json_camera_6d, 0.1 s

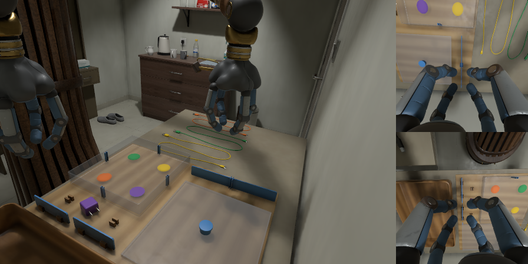R -358 23 495, -7 89 45, 95 -8 30, 40, tips 0 -30 179, 29 0 179, 0 29 179, -29 0 179. L 86 -22 650, -7 89 44, -37 -44 82, 40, tips 0 30 179, 30 0 179, 0 -30 179, -29 0 179. Base. Camera 483, 7 -89 -45
{"right": {"position": [-0.358, 0.023, 0.495], "rotation": [-0.304, -0.449, 0.841, 0.950, -0.081, 0.300], "gripper": 0.040, "thumb": [0.000, -0.030, 0.179], "index": [0.029, 0.000, 0.179], "middle": [0.000, 0.029, 0.179], "ring": [-0.029, 0.000, 0.179]}, "left": {"position": [0.086, -0.022, 0.650], "rotation": [-0.926, 0.108, -0.363, -0.372, -0.437, 0.819], "gripper": 0.040, "thumb": [0.000, 0.030, 0.179], "index": [0.030, 0.000, 0.179], "middle": [0.000, -0.030, 0.179], "ring": [-0.029, 0.000, 0.179]}, "base": [0.000, 0.000, 0.000]}

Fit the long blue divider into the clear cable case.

{"right": {"position": [-0.359, 0.030, 0.498], "rotation": [-0.304, -0.448, 0.841, 0.950, -0.081, 0.300], "gripper": 0.040, "thumb": [0.000, -0.030, 0.179], "index": [0.030, 0.000, 0.179], "middle": [0.000, 0.030, 0.179], "ring": [-0.030, 0.000, 0.179]}, "left": {"position": [0.086, -0.016, 0.654], "rotation": [-0.926, 0.108, -0.363, -0.372, -0.437, 0.819], "gripper": 0.040, "thumb": [0.000, 0.030, 0.179], "index": [0.030, 0.000, 0.179], "middle": [0.000, -0.030, 0.179], "ring": [-0.030, 0.000, 0.179]}, "base": [0.000, 0.000, 0.000]}
